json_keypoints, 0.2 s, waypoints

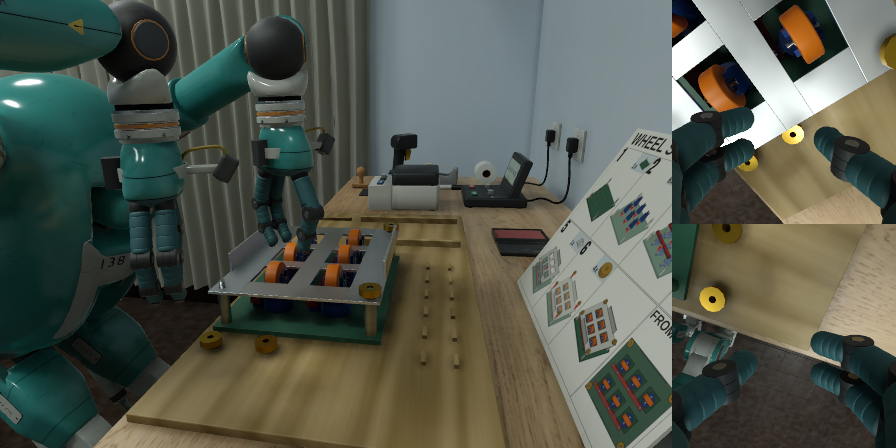R 406 -269 899, -1 -1 -100, 40 -92 0, 34, tips 0 -26 146, 12 25 146, -12 25 147. L 495 -124 901, 1 0 -100, 80 -59 0, 38, tips 0 28 145, 12 -27 146, -12 -27 146. Base. Camera 680 -649 1083, -22 93 -29, 98 22 -4
{"right": {"points": [407.4, -267.9, 1018.7, 395.8, -243.8, 898.7, 417.2, -293.5, 898.8], "thumb": [0.0, -26.2, 145.6], "index": [11.5, 25.1, 146.4], "middle": [-11.5, 25.1, 146.8]}, "left": {"points": [493.8, -124.4, 1020.5, 517.9, -141.5, 900.6, 471.1, -107.0, 900.4], "thumb": [0.0, 28.3, 145.2], "index": [11.5, -27.1, 146.4], "middle": [-11.5, -27.0, 146.4]}, "base": [0.0, 0.0, 0.000]}

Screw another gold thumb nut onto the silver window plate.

{"right": {"points": [407.4, -268.1, 1018.6, 395.9, -244.0, 898.6, 417.2, -293.6, 898.7], "thumb": [0.0, -26.1, 145.8], "index": [11.5, 25.5, 147.0], "middle": [-11.5, 25.5, 146.8]}, "left": {"points": [480.6, -157.7, 1006.5, 509.5, -164.5, 886.6, 452.9, -150.0, 886.4], "thumb": [0.0, 27.9, 145.9], "index": [11.5, -27.5, 146.8], "middle": [-11.5, -27.3, 146.4]}, "base": [0.1, 0.0, 0.000]}
